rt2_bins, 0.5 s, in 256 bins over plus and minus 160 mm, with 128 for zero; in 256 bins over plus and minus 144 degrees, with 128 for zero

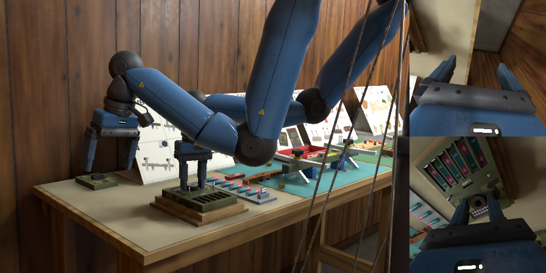R 425 176 884, 0 0 -100, 34 94 0, 42. L 411 447 986, 17 13 -98, -2 99 12, 94. Base. Camera -431 922 1226, 72 -67 -18, -67 -74 2

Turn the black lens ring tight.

0 127 128 128 128 128 185 142 128 128 128 128 128 128 0 128 128 128
